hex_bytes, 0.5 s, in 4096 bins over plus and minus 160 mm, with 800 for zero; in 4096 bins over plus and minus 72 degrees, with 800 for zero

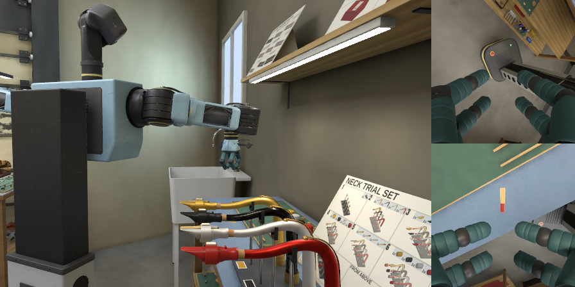R 65 211 1348, 0 100 0, -35 0 -94, 22, tips 19 -19 109, 19 19 109, -19 19 109, -19 -19 109. L -691 111 1419, 43 87 -23, 62 -47 -62, 31, tips 18 23 131, 19 -24 131, -19 -23 131, -19 23 131. Base. Camera 427, 0 7 100, 100 -1 0

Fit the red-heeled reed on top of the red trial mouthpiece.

801808E33800800800CE5800800800800800800800800800800800800800805800800800800B99800800800800800800800800800800800800800800800
